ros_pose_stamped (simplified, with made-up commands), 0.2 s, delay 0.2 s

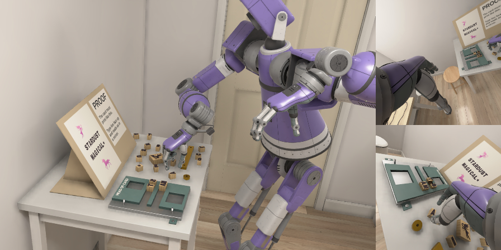R 390 -37 54, 0 0 -100, 100 7 0, 20, tips 15 22 125, 15 71 125, 6 44 74, -10 41 66. L 269 359 363, 0 0 -100, -98 17 0, 96, tips 15 12 123, 21 -106 124, 4 -106 125, -13 -107 122. Base. Camera 824 1068 747, -36 -84 -40, -93 36 8
right_pose: {position: {x: 0.3898, y: -0.0369, z: 0.0542}, orientation: {x: -0.680, y: -0.733, z: 0.000, w: 0.001}}
right_gripper: {position: 0.0203}
right_thumb: {thumb_x: 0.0152, thumb_y: 0.0222, thumb_z: 0.1246}
right_index: {index_x: 0.0148, index_y: 0.0714, index_z: 0.1255}
right_middle: {middle_x: 0.0063, middle_y: 0.0436, middle_z: 0.0738}
right_ring: {ring_x: -0.0103, ring_y: 0.0406, ring_z: 0.0658}
left_pose: {position: {x: 0.2690, y: 0.3592, z: 0.3629}, orientation: {x: -0.643, y: 0.766, z: 0.000, w: 0.002}}
left_gripper: {position: 0.0960}
left_thumb: {thumb_x: 0.0151, thumb_y: 0.0120, thumb_z: 0.1231}
left_index: {index_x: 0.0211, index_y: -0.1057, index_z: 0.1242}
left_middle: {middle_x: 0.0040, middle_y: -0.1062, middle_z: 0.1253}
left_ring: {ring_x: -0.0125, ring_y: -0.1069, ring_z: 0.1215}
base: {forward: 0.0000, left: 0.0000, turn_left: 0.000}

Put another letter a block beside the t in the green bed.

right_pose: {position: {x: 0.3910, y: -0.0378, z: 0.0321}, orientation: {x: -0.682, y: -0.731, z: 0.000, w: 0.001}}
right_gripper: {position: 0.0202}
right_thumb: {thumb_x: 0.0152, thumb_y: 0.0220, thumb_z: 0.1246}
right_index: {index_x: 0.0147, index_y: 0.0714, index_z: 0.1257}
right_middle: {middle_x: 0.0063, middle_y: 0.0437, middle_z: 0.0742}
right_ring: {ring_x: -0.0103, ring_y: 0.0407, ring_z: 0.0652}
left_pose: {position: {x: 0.2688, y: 0.3589, z: 0.3629}, orientation: {x: -0.643, y: 0.766, z: 0.000, w: 0.002}}
left_index: {index_x: 0.0211, index_y: -0.1056, index_z: 0.1242}
base: {forward: -0.0001, left: -0.0001, turn_left: 0.000}
